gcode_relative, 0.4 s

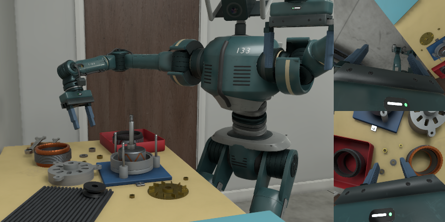R 397 -408 117, 2 43 -90, 100 -4 1, 57. L 455 352 356, 0 0 -100, 0 -100 0, 110. Base. Camera 1206 612 381, -77 -61 -17, -62 78 1

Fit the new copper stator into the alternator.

T1 G91 G1 X85.4 Y-18.6 Z4.8 A0.2 B0.1 C-10.6 S57.5
